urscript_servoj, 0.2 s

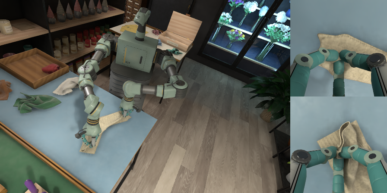R joints 81 4 -76 43 -143 93 -27, 715 -62 29, 29 4 -96, -77 -59 -25, 2, tips 0 -10 144, 7 4 143, -8 4 144. L joints 93 22 -102 109 -119 95 62, 442 57 29, 0 0 -100, 100 6 0, 3, tips 0 10 144, 8 -4 143, -8 -4 143. Torso joints 281. Base. Camera 1153 143 857, -75 1 -66, -18 96 21
servoj([1.4116, 0.0769, -1.3180, 0.7512, -2.4886, 1.6227, -0.4640]) # right
rq_move(251) # right
set_thumb([0.000, -0.010, 0.144]) # right
set_index([0.007, 0.004, 0.143]) # right
set_middle([-0.008, 0.004, 0.144]) # right
servoj([1.6311, 0.3885, -1.7759, 1.9010, -2.0793, 1.6514, 1.0762]) # left
rq_move(250) # left
set_thumb([0.000, 0.010, 0.144]) # left
set_index([0.008, -0.004, 0.143]) # left
set_middle([-0.008, -0.004, 0.143]) # left
set_torso([0.281])
set_base([0.000, 0.000, 0.0000])

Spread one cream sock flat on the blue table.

servoj([1.4119, 0.0786, -1.3178, 0.7525, -2.4880, 1.6231, -0.4648]) # right
rq_move(252) # right
set_thumb([0.000, 0.004, 0.136]) # right
set_index([-0.009, -0.005, 0.132]) # right
set_middle([0.009, -0.005, 0.132]) # right
servoj([1.6324, 0.3848, -1.7749, 1.8973, -2.0777, 1.6526, 1.0753]) # left
rq_move(254) # left
set_thumb([0.000, -0.004, 0.136]) # left
set_index([-0.010, 0.005, 0.131]) # left
set_middle([0.008, 0.005, 0.132]) # left
set_base([0.000, 0.000, 0.0001])
